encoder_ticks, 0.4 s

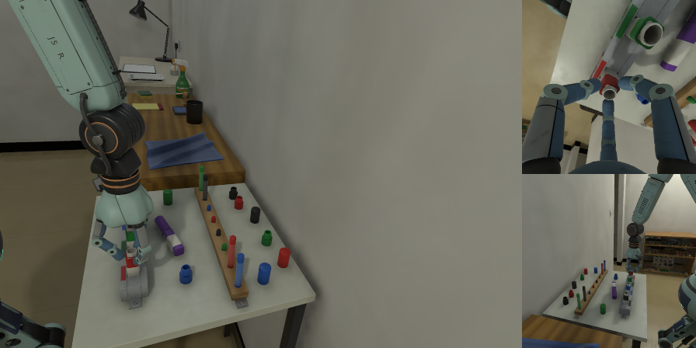R joints 18 22 130 7 21 -25, 341 -118 88, 2 0 -100, 100 1 2, 28, tips 0 -21 145, 21 11 146, -20 10 146. Torso joints 289. Base. Camera 375 -611 519, 36 81 -46, 93 -35 11
2257,2298,3524,2126,2283,1762,28,0,-21,145,21,11,146,-20,10,146,289,0,0,2048

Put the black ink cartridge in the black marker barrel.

2193,2235,3479,2093,2392,1890,37,0,-26,146,23,13,146,-23,13,146,289,0,0,2048
